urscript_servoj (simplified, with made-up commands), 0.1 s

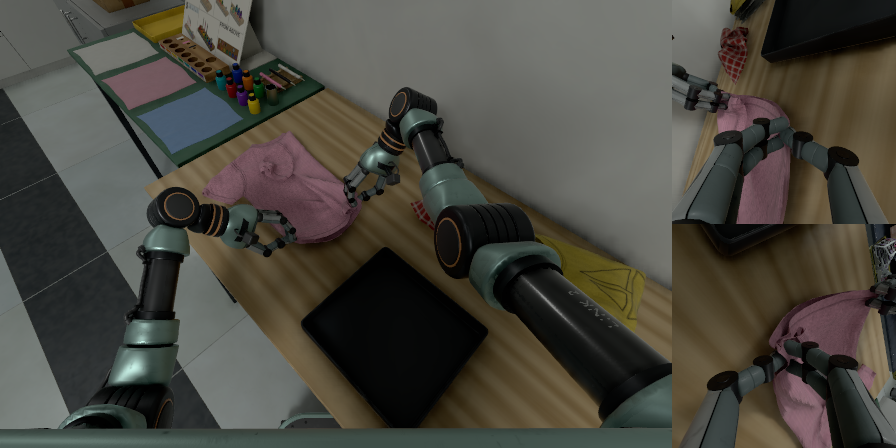R joints 56 -8 35 23 -101 -95, 614 -49 875, -23 43 -87, -21 86 47, 0, tips 0 -6 142, 12 7 145, -12 8 145. L joints 10 8 101 56 -91 -33, 506 104 876, 19 -75 -64, -65 40 -65, 0, tips 0 4 142, 12 -3 144, -12 -6 144. Torso joints 706. Base. Head 0 54. Camera 127 0 1457, 58 0 -81, 0 -100 0
right: servoj([0.9817, -0.1479, 0.6113, 0.3992, -1.7646, -1.6653])
right: rq_move(255)
right: set_thumb([0.000, -0.006, 0.142])
right: set_index([0.012, 0.007, 0.145])
right: set_middle([-0.012, 0.008, 0.145])
left: servoj([0.1694, 0.1373, 1.7542, 0.9770, -1.5964, -0.5692])
left: rq_move(255)
left: set_thumb([0.000, 0.004, 0.142])
left: set_index([0.012, -0.003, 0.144])
left: set_middle([-0.012, -0.006, 0.144])
set_torso([0.706])
set_base([0.000, 0.000, 0.0000])
set_head([-0.0014, 0.9482])

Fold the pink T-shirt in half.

right: servoj([0.9529, -0.1136, 0.6656, 0.5034, -1.8070, -1.5613])
right: set_thumb([0.000, 0.012, 0.132])
right: set_index([0.012, -0.009, 0.137])
right: set_middle([-0.012, -0.009, 0.137])
left: servoj([0.1498, 0.1629, 1.7660, 1.0599, -1.5655, -0.5208])
left: set_thumb([0.000, -0.013, 0.131])
left: set_index([0.012, 0.010, 0.137])
left: set_middle([-0.012, 0.010, 0.136])
set_base([0.000, 0.000, 0.0001])
set_head([-0.0014, 0.9470])
